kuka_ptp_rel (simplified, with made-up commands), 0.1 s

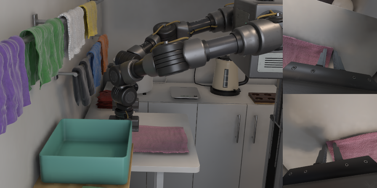R joints 79 -11 -113 42 -68 8 56, 588 -12 15, 0 0 -100, -100 0 0, 20. L joints 79 19 -107 69 -67 -2 51, 582 208 15, 0 0 -100, 100 0 0, 21. Torso joints 842. Base. Camera 497 1540 645, 2 -95 -30, -100 -2 1

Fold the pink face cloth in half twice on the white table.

R: PTP_REL {A1 0.01, A2 0.42, A3 0.30, A4 0.65, A5 0.22, A6 -0.29, A7 0.15}
R: GRIP(18.1)
L: PTP_REL {A1 -0.05, A2 -0.07, A3 -0.03, A4 -0.16, A5 0.03, A6 0.04, A7 -0.07}
L: GRIP(19.3)
